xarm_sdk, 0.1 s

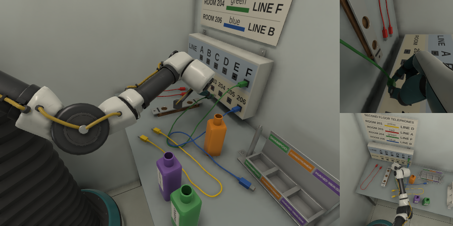R 617 -461 95, 60 -35 -71, 53 84 3, 3, tips 15 34 124, 17 58 125, 6 45 63, -10 42 56, -22 41 51. Base. Camera 54 -666 442, 65 46 -60, 56 -83 -2
arm.set_servo_cartesian([617.3, -460.7, 94.7, 177.3, 44.3, 145.8])
arm.set_gripper_position(24)
arm.move_thumb(15.2, 33.8, 123.6)
arm.move_index(16.9, 58.2, 125.0)
arm.move_middle(6.3, 44.9, 62.8)
arm.move_ring(-9.8, 42.0, 56.3)
arm.move_little(-21.8, 41.5, 51.3)
base.move(0.0, 0.0, 0.0)

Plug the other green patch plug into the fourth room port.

arm.set_servo_cartesian([629.6, -468.5, 93.4, 177.5, 44.7, 144.9])
arm.set_gripper_position(0)
arm.move_thumb(20.3, 62.0, 111.5)
arm.move_index(21.1, 30.3, 111.0)
arm.move_middle(6.3, 45.0, 62.6)
arm.move_ring(-10.7, 42.8, 55.5)
arm.move_little(-21.4, 41.5, 51.2)
